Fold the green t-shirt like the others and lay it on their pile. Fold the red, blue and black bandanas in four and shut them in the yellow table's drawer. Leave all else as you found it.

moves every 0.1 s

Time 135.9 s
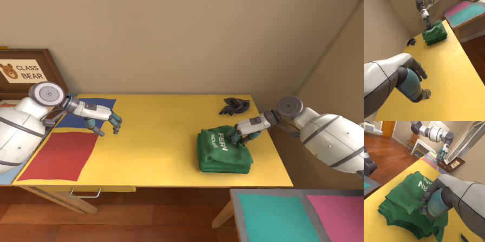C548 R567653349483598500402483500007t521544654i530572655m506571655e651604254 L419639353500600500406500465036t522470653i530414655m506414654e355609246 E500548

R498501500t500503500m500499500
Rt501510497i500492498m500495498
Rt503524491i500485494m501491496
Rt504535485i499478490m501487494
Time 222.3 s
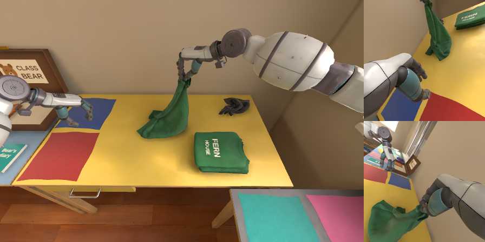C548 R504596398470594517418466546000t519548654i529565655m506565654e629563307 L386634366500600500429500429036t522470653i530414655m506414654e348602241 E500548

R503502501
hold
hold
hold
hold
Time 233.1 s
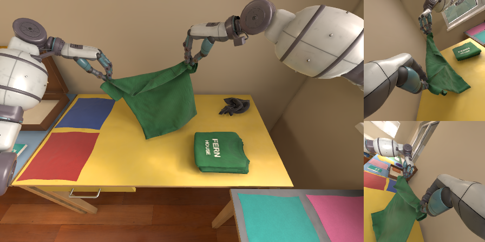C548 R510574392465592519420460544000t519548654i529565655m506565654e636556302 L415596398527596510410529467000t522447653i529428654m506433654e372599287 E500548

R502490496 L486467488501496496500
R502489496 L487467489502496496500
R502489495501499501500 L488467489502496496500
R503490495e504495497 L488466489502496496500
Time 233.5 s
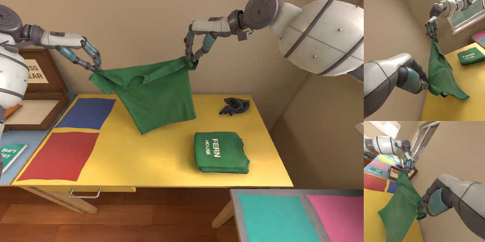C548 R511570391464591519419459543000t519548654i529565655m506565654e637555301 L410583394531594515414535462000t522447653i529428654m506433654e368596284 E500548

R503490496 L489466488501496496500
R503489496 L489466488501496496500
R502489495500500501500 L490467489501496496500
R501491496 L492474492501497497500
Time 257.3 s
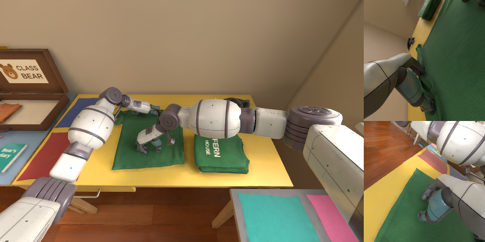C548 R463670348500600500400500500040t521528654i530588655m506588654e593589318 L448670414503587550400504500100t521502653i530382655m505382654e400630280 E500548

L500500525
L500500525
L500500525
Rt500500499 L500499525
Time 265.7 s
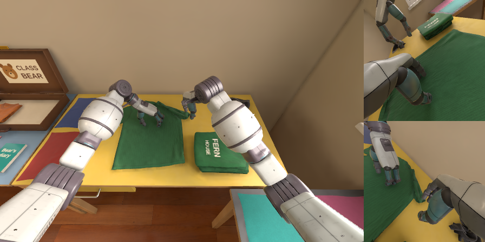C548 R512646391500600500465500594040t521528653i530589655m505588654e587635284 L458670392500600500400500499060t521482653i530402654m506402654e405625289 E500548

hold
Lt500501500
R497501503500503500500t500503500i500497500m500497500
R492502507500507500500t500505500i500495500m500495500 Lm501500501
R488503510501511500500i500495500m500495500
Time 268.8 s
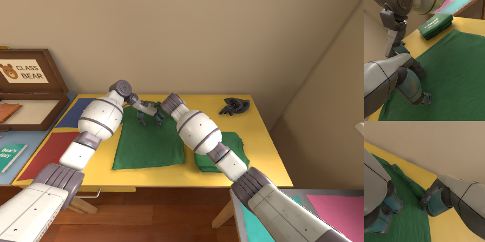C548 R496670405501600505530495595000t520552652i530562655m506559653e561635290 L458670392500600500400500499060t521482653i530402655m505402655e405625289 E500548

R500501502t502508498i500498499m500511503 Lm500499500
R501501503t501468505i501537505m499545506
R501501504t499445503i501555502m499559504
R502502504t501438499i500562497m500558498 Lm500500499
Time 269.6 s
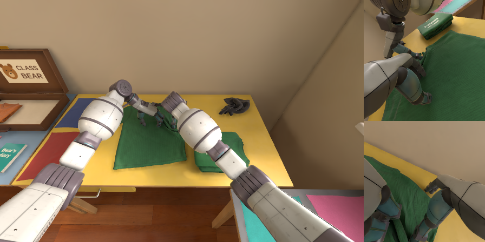C548 R497670407501600504530495595119t523469645i530628654m506631654e561634291 L458670392499600500400499499060t521482653i530402654m505402654e405625289 E500548

R501499504t499511505e503497503
R501500504t498516507 Lm500500501
R502500504t498515506
R501500504 Li500501501m501500501
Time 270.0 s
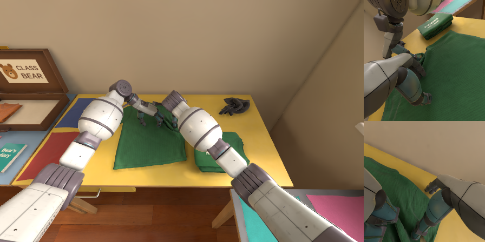C548 R497670409501600505530495595119t521484651i530628654m506629655e561633293 L458670392500600500400500499060t521482653i530402654m505402655e405625289 E500548

R501501504t500506502
R501501504t500505502
R501501504
R501501504 Lt500500501
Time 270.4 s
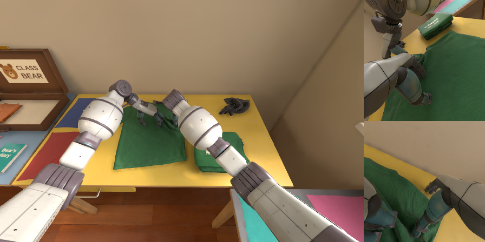C548 R497670410501600504530496595119t521487652i530627654m506629655e561633294 L458670392500600500400500499060t521482653i530402655m506402655e405625289 E500548

R501501503 Lm500499500
R501501503
R501501504
R501501504
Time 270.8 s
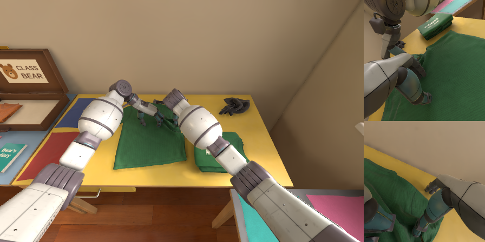C548 R498670412501600504530495595119t521488652i530627654m506629655e561632294 L458670392500600500400500499060t521482654i530402655m506402655e405625289 E500548

R501501504 Lm499500500
R501501504 Li500500499
R501501504t500501500 Lm499500499
R501501504 Lt500500499
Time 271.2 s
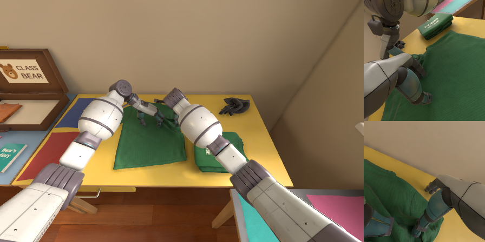C548 R498670413501600504530495595119t521488652i530627654m506629655e561631295 L458670392500600500400500499060t521482654i530402654m505402654e405625289 E500548

R501501504t500501500
R501500504
R501500503 Lm501500501
R501500503
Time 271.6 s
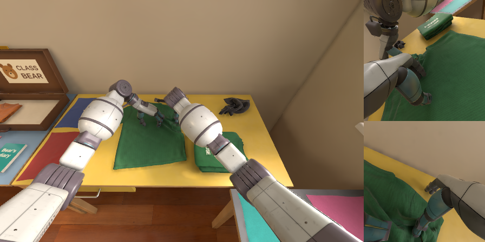C548 R499670414501600504530495595119t521488652i530627654m506629655e560631296 L458670392500600500400500499060t521482653i530402654m506402654e405625289 E500548

R501500504t500500499
R501500504t500498499
R501501504t500497499 Lt500500501i500500501
R501501503t500499501
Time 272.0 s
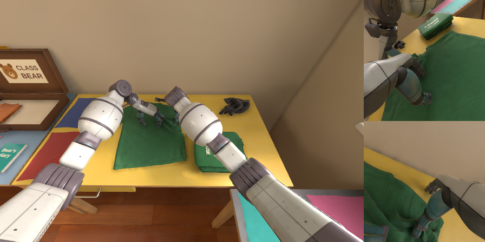C548 R499670416501600505530495595119t521486651i530627654m506629655e560630296 L458670392500600500400500499060t521482653i530402655m506402655e405625289 E500548

R501500504
R501500504t500501501
R501500504
R501501503 Lm500499500
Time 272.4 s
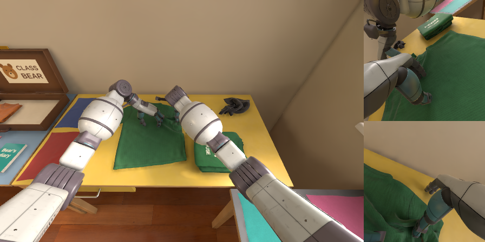C548 R500669417501600505530495595119t521487652i530627654m506629655e560630297 L458670392500600500400500499060t521482654i530402655m506402655e405625289 E500548

R501501503
R501501503
R501500504
R501500504 Lt500501499
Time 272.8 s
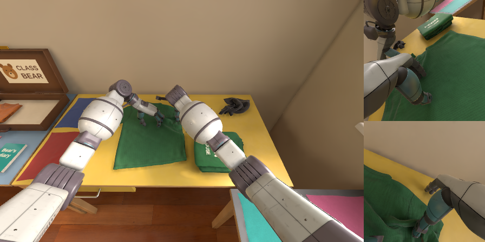C548 R500670419501600505530495595119t521487652i530627654m506629655e560629298 L458670392500600500400500499060t521482654i530402655m506401655e405625289 E500548

R501500504 Li500499499m499500500
R501500504
R501500504
R501500504
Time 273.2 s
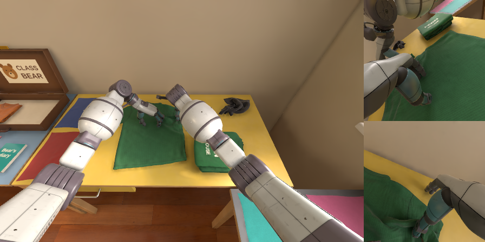C548 R500669420501600505530495595119t521487652i530627654m506629655e559628298 L458670392500600500400500499061t521483653i530401654m505402654e405625289 E500548

R501500504
R501500503
R501500502 Lt500500501i501500501
Lm501500500
hold
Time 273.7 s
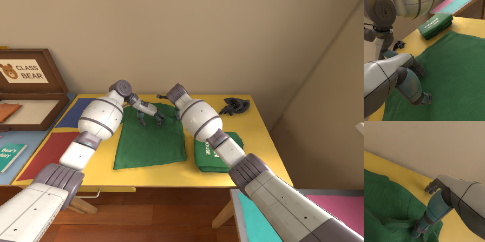C548 R501669421501600505530495595119t521487652i530627654m506629655e559628299 L458670392500600500400500499060t521482653i530401655m506402654e405625289 E500548

hold
R499484497500496500500t500502500i500499500m500498500 L500491502
R498468493499492500500t500505501i500495500m500495500e515495504 L501480504i499501500
R498463489499488500500t500507501i500493500m500492500 L502475507
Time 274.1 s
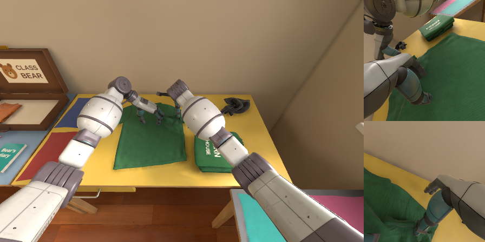C548 R500661419501600505524495597112t521490653i529620656m506626654e562627299 L458665393500600500400500499060t521483654i530402655m506402654e405624290 E500548

R498473484498485500500t500509501i500494499m500490500 L503481508i499500500
R498487480498482500500t500510500m500489500 L504490511
R497494479499481500500t500511500i500495499m500489500 L503496513
R497501475499480500500t500511500i500493500m500490500 L503500514
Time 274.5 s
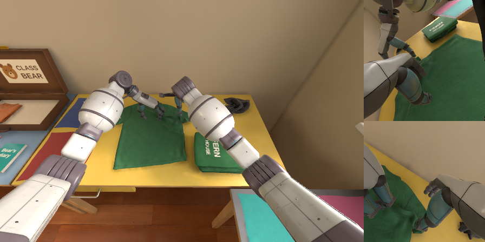C548 R499656411501600504499496600089t522504653i529614655m506612654e571628297 L459662397500600500400500499061t521483654i529402655m506402654e407621294 E500548

R497500471499480500500t500511500i500490500m500490500 L503500516
R497500467499480501500t500511500i500490500m500489500 L504500516
R497501465498480501500t500510500i500490500m500489500e529504486 L504500517
R498501464498480500500t500510500i501490500m500489500e529502487 L504499518500500500500
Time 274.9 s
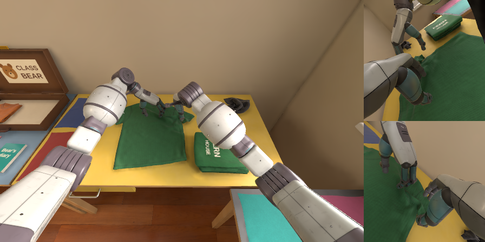C548 R498656398500600503472497596062t522517653i529601655m506598655e581630292 L460662404500600500400500499061t521483654i529402655m506402654e411617300 E500548

R498500462498480500500t500509500i501489500m500489500e528501487 L505499519
R497501460498480500500t500509500i500489500m500489500e527502485 L505501518
R497501459499480500500t500509500i500494500m500495500e526501486 L504500518
R497501459499480500500t500502500i500494500m500496500e526500487 L504500518
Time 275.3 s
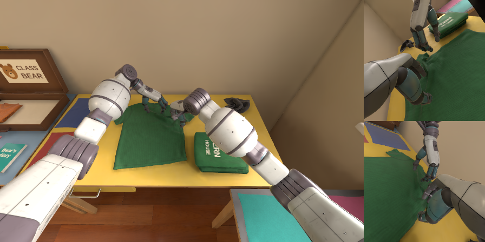C548 R497656382501600503447498585040t522528653i530589655m506587655e592631286 L462662412500600499400500499061t521483654i529402655m506402654e417611307 E500548

R497501459498480500500t500503500 L504500518
R497500460498480501500t500502499i500496499 L504500517
R497500461498480501500t501512498i500492498m500496499 L505500516
R498501463498480500500t500501500i499500500m499500500 L504500514
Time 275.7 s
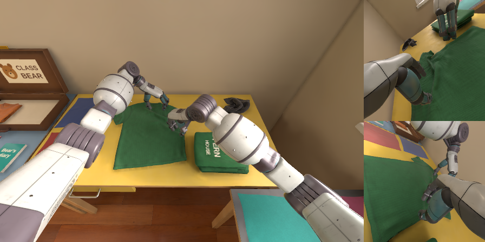C548 R496656366500600502426499567028t522534652i530582654m506584654e602630282 L464662418500600499400500499061t521483654i529402655m506402654e422605313 E500548

R498501465498480500500i500502501 L504500513
R498502467498480500500t499496501m500502500 L503502511
R498503469499480500500 L503505510
R498508472499480500500 L504515508
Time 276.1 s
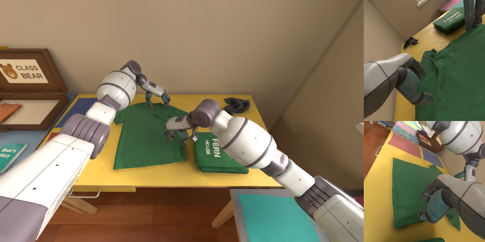C548 R495657353500600501410500544034t521530653i530585655m506586654e608628280 L465663423500600499400500500061t521483654i529402655m506402654e427599317 E500548

R498512474499481500500 L504523507
R500512481499485500500 L502523505
R499508487499489500500 L502516503
R500504494 L501506502
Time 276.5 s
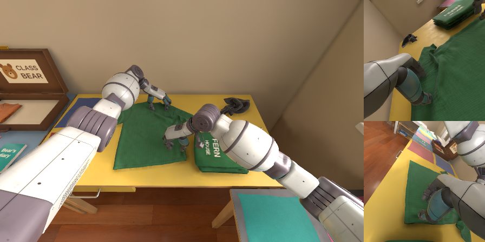C548 R495661346500600501403500526034t521530653i530585655m506586654e611627278 L466670424500600500400500500061t522483654i529402655m506402654e433595321 E500548

R500502498499498500500 L500504500
R500501500 Lm499500500
Lt499499499
Li501500499
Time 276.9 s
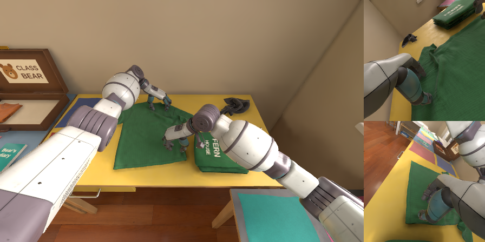C548 R495661346500600500403500525034t521530653i530585655m506586654e611627279 L466670425500600500400500500060t522483653i530402655m505402654e434594321 E500548

R500503501
R500508500
R500513500
R500514500 Li500500501
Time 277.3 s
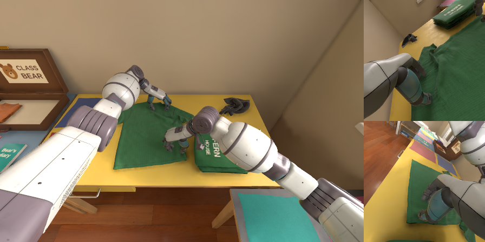C548 R495664346500600500403500525034t521530653i530585655m506586654e611628278 L466670425500600500400500500060t521482653i530402654m505402654e434594321 E500548

R500514500 Lt500499501m500500501
R500514499
R500512499
R500509500
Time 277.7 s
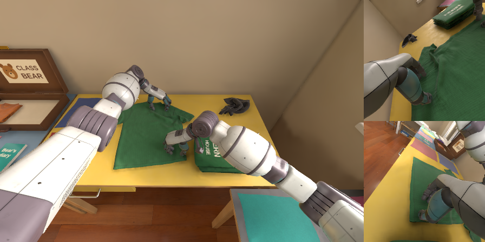C548 R495669345500600500403500526034t521530653i530585655m506586654e610630276 L466670425500600500400500500060t521482654i530402655m505402655e434594321 E500548

R500505501 Lm501499500
Li499500500
R500502501
Ri500501500
hold
R500502500 Lt499500499
R500502496 Lm499500500
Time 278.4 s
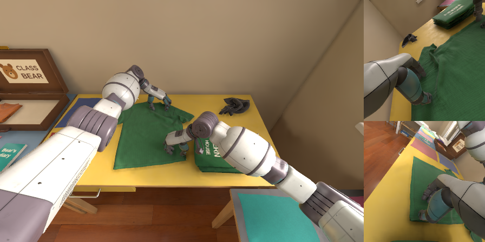C548 R495670345500600500403500526035t521530653i530585655m506586654e610630276 L466670425500600500400500499060t521482653i529402655m506402655e434594321 E500548

R500502492
R501502489
R501502488i500501500 Lm500499500
R501502488 Li501500499
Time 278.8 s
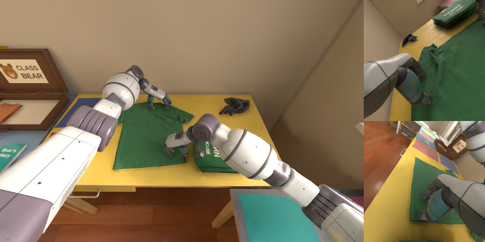C548 R495670342500600500403500526035t521531653i530586655m506586654e612630274 L466670425500600500400500500060t521482653i529402655m506402654e434594321 E500548

R501502489t501499500
R501502489 Lt500500501
R501502489
R501502490 Li500500501
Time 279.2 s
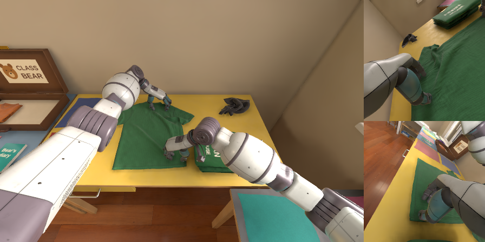C548 R495670337500600500403500526035t521530653i530587655m506586654e613631271 L466670425500600500400500499060t521482653i530402654m506402654e434594321 E500548

R501502493i500499500
Rt501500500
Lt500501500
Lm500500501
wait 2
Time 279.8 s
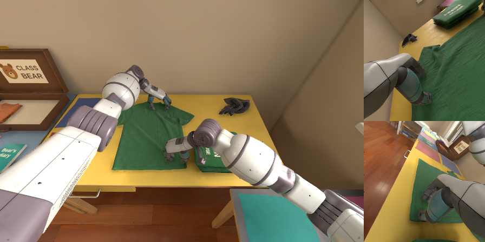C548 R496670336500600500403500525035t521530653i530586655m506586654e614631270 L466670425500600500400500500060t521482653i530402655m506402655e434594321 E500548

R498493499500499500500 L497495498
R495484497500497500500t501499500i500499499 L494486496i499500500
R494477497500496500500 L492479495
R494477496499496500500t499500500i500500501 L492476495
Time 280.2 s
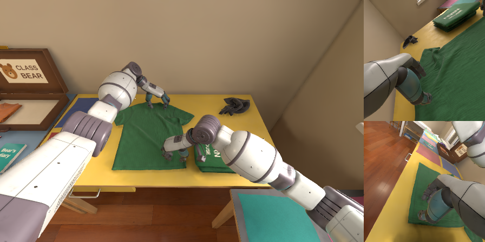C548 R494663334500600500402500522035t522530653i530585654m506586654e614630272 L464664423499600500400499499060t521483654i529402655m506401655e429598318 E500548

R494477497499496500500i500500501 L493477496m500500499
R494479497500497500500 L493478496i501500500
R495483498500497500500 L494483498
R497489499 L496489498
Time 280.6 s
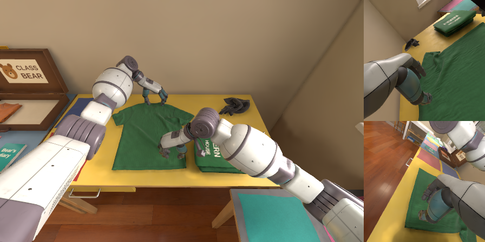C548 R492655333500600500401500517035t521530653i530585655m506586654e613628277 L461656422500600500400500499060t521483654i530402655m506402654e424599317 E500548

R499495500 L498495499
hold
R500500500
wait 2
L500500500e495495501
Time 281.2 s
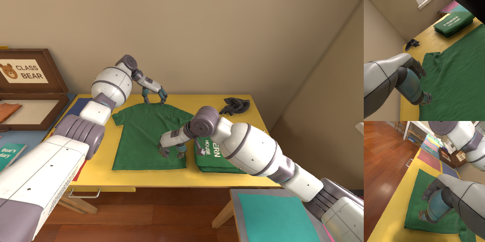C548 R492655333500600500401500517035t521530653i530585655m506586654e612627277 L461655422500600500400500499060t521483654i530402655m506402654e424599317 E500548

Le490492501
Le486489502
Le487490502
L500501500e487489502
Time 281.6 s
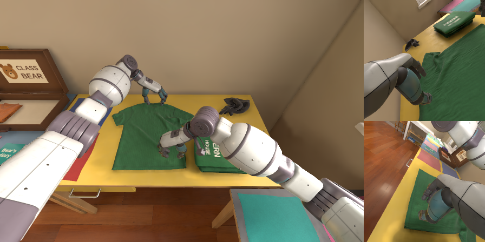C548 R492655333500600500401500517035t521530653i530585655m506586654e612627277 L461656422499600500400499499060t521483654i530402655m506401654e419596317 E500548

Le488489502
L500500500e488488502
Le489488502
L500499500e490486503
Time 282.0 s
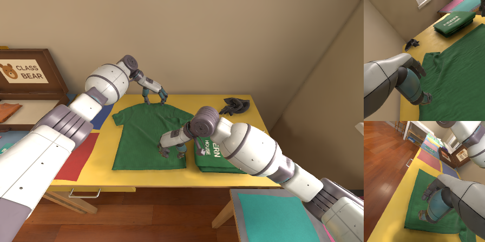C548 R492655333500600500401500517035t521530653i530585655m506586654e612627277 L461655422499600500400499499060t521483654i530402655m506401654e414591318 E500548

R494500500500499500500i500499499 L503500499t500497500i500503500m500502500e493489503
R480500499t501504499i500497499m500499500 L511500499t500494500i500507500m500506500e498495502
R466500499500498500500t501500500i500499500m500501500 L518501498t500491500i500509500m500509500
R460500499500497500500t501504500i500498500m500499500 L522502497t500489500m500510500
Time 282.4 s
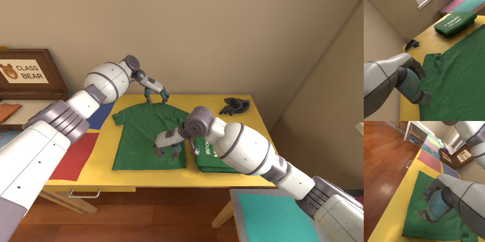C548 R485655333500600500401500516032t522532653i530583654m506585654e606629280 L465655422499600500400499499049t521477654i530408655m506407654e413588319 E500548

R460499500500497500500t501509498i500495499m500498499 L522500498t500496500i500506500m500505500
R460500499500497500500t500499500i500502500m500499500 L523500498t500496500i500505500m500505500
R460500499501497500500i500503501 L524500497t500498499i500502499m500501500
R461500499501497500500 L523500497t501488497i500507498m500504499
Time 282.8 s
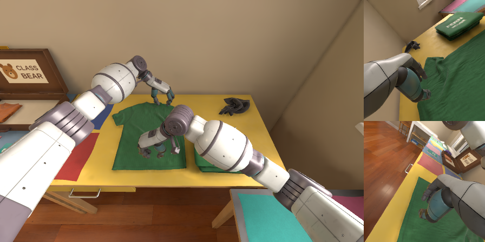C548 R468655333500600500401500511030t522533653i530584654m506585654e592631287 L474655421500600500400500499036t521471653i530415654m506414654e416590319 E500548

R461500498500497500500 L523501496t500498500i500501500m500501500
R460499498500496500500 L524501497t500495499i500503500m500502500
R460500498500496500500 L525501496t499505501i500497501m500499501
R461500498500496501500 L525501496t500503501
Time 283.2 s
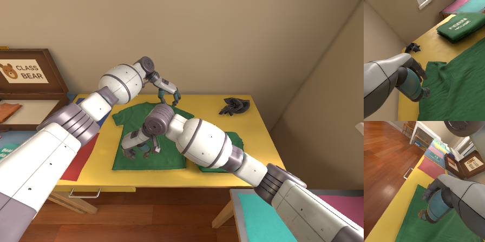C548 R452655332501600500400501506033t522531653i530585655m506585654e578631292 L484656419500600500400500499028t522465652i530418654m506416654e420591320 E500548

R461500498500496501500 L526502496e509500502
R461499498501496501500 L527502496
R462503498501497500500 L526504496
R466513497500498500500 L524512495
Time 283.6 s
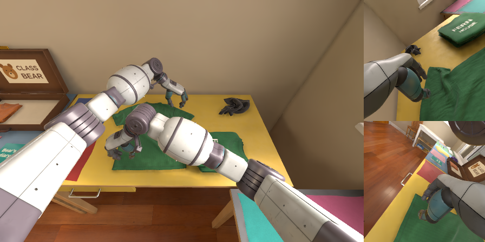C548 R437655331500600500400500501033t522531653i530585655m506585654e564630296 L494657418499600500400499499033t521469653i530415654m506415655e424592320 E500548

R473518498 L520516495
R483518499 L514515497
R491513499 L508511498
R497507499
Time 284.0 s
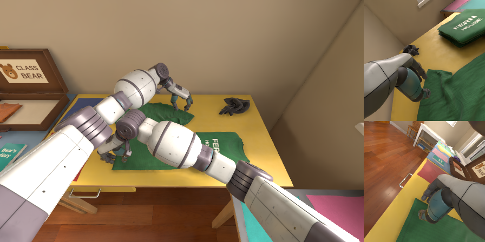C548 R429662330501600499400501500033t522531653i530585655m506585654e557632295 L501663416500600500400500499033t521469653i530415654m506415655e429595320 E500548

hold
hold
hold
R500506500 L500507500
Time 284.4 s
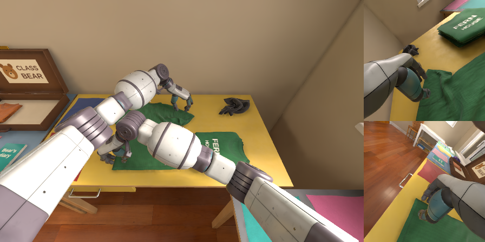C548 R428663330500600500400500500033t522531653i530585655m506585654e557632295 L501663416500600500400500499033t521469653i530415654m506415655e429595320 E500548

R499513500 L501514500
R499517500 L501519500
R499516501 L502516501
R499512501 L501512501
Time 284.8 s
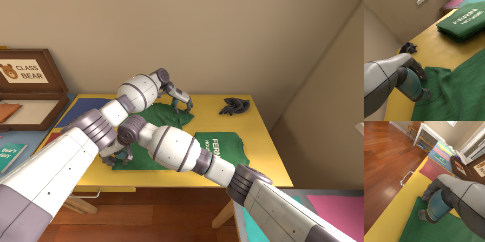C548 R428669331500600500400500500033t522531653i530585655m506585654e556633293 L501670416500600500400500499033t521469653i530415654m506415655e432597320 E500548

R499509500 L501509500
hold
R500502499
R501501500500499500500
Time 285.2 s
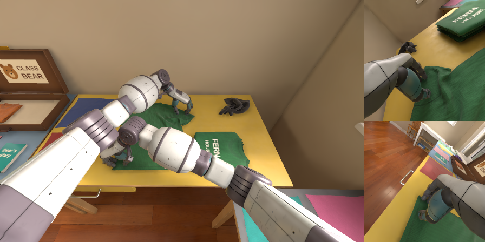C548 R428670331500600500400500500033t522531653i530584655m506585654e556634293 L501670417499600500400499499033t522469653i530415654m506415655e433597320 E500548

Rt500500501
hold
hold
Rt499500500i500501499 Lt499500500e499498501
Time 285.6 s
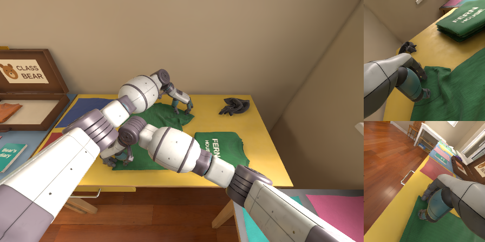C548 R428670331500600500400500499032t522532654i530584655m506585654e556634293 L501670417499600500400499499033t522469653i530415654m506415655e433597320 E500548

Le497495503
Le496493504
Ri500500501 Le496493504
Rt500499500 L503504501
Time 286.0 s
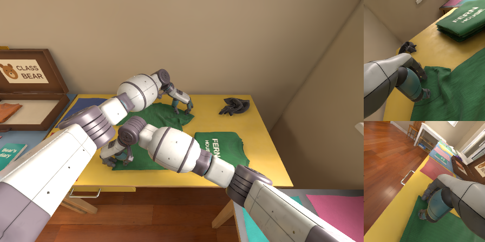C548 R428670331500600500400500499033t521532653i530585655m506585654e556634293 L501670417499600500400499499033t521469653i530415654m506415655e431594321 E500548

L507504502i499500501
L511504503
L511504504t500498499
L511505505i500498500
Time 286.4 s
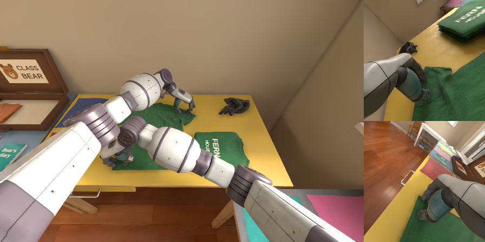C548 R428670331500600500400500499033t521531653i530585655m506585654e556634293 L505670418499600500400499499032t521469653i529417655m506415654e435593322 E500548

L512505505e517493505
Ri500500499 L512504504i500496500e515491507
L512504504i501496500e516492505
L510504503e514495505
